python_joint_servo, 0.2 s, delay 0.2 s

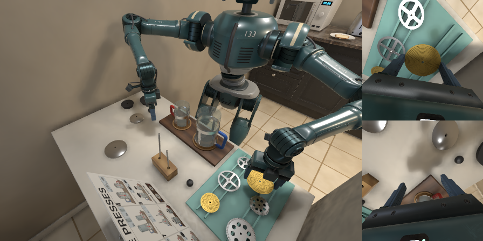R joints 103 50 -118 109 -88 70 100, 430 -229 911, 0 0 -100, -68 -73 0, 90. L joints 77 55 -88 93 -98 81 -131, 481 304 880, 0 0 -100, -18 98 0, 87. Torso joints 404. Base. Camera 862 226 1424, -61 -40 -68, -55 83 0
right.servo_j([1.798, 0.876, -2.057, 1.908, -1.530, 1.228, 1.739])
right.gripper.move(0.090)
left.servo_j([1.339, 0.967, -1.539, 1.631, -1.711, 1.420, -2.284])
left.gripper.move(0.087)
torso.move(0.404)
base.move(0.000, 0.000, 0.000)

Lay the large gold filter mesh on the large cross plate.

left.servo_j([1.342, 0.646, -1.522, 1.279, -1.720, 1.432, -2.046])
left.gripper.move(0.085)
